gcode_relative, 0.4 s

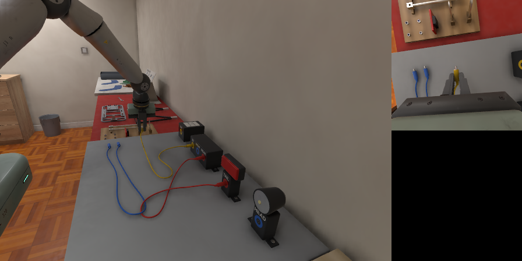R 505 369 80, 1 28 -96, 100 -6 0, 11. Base. Camera 393 -506 424, 37 85 -37, 92 -38 4

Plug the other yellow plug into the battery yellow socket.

G91 G1 X28.2 Y2.0 Z6.0 A0.3 B-0.1 C-26.7 S0.0
